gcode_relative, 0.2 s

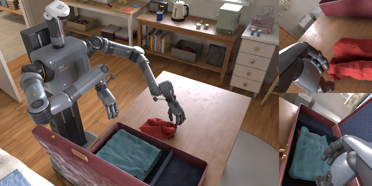R 444 -32 204, 7 -4 -100, 93 -37 8, 36, tips 17 20 123, 26 73 125, 6 73 124, -15 73 121. L 669 258 34, -1 1 -100, -97 25 1, 29, tips 17 -24 124, 26 -69 124, 6 -69 125, -15 -70 121. Base. Camera 1116 -671 1054, -48 62 -62, 80 60 -2

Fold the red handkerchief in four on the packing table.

T1 G91 G1 X0.0 Y0.0 Z0.0 A0.0 B0.0 C0.0 S35.7
T2 G91 G1 X-0.8 Y-0.3 Z-9.1 A0.0 B0.0 C0.0 S28.8
